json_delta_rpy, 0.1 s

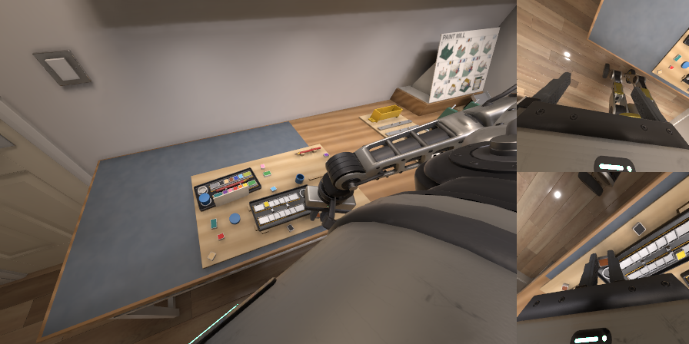R 192 -315 60, 0 0 -100, 64 77 0, 18. L 300 300 321, 0 0 -100, 0 -100 0, 110. Base. Head -34 50. Camera 103 -43 533, 53 -36 -77, -56 -83 0

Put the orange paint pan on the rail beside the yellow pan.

{"right": {"position": {"x": 2.0, "y": 1.3, "z": 0.7}, "rotation": {"roll": -0.1, "pitch": -0.5, "yaw": 4.5}, "grip": 0.00}}
